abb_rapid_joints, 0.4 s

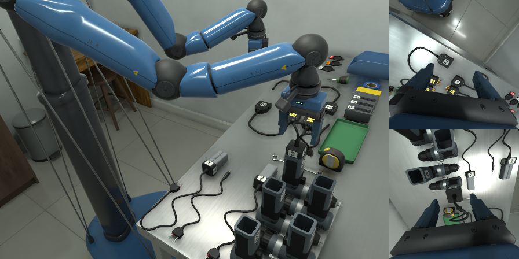R joints -12 44 62 0 -105 -58, 660 -95 1037, 0 0 -100, -94 34 0, 73. L joints 23 17 96 0 -113 -23, 491 393 982, 0 0 -100, 0 100 0, 94. Torso joints 786. Base. Camera 623 -752 1547, -28 75 -60, 96 28 -10
T_ROB_R: MoveAbsJ [-11.8,43.6,61.6,-0.1,-105.4,-58.1], vmax, fine, tool0;
T_ROB_R: g_MoveTo 72.7;
T_ROB_L: MoveAbsJ [23.3,16.9,96.4,0.0,-113.3,-23.3], vmax, fine, tool0;
T_ROB_L: g_MoveTo 94.0;
Set_torso [786.0];
Set_base [0.0,0.0,0.0];

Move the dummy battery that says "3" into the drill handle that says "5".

T_ROB_R: MoveAbsJ [-11.9,42.6,55.2,-0.1,-97.9,-58.0], vmax, fine, tool0;
T_ROB_R: g_MoveTo 66.0;
Set_base [0.0,0.1,0.0];
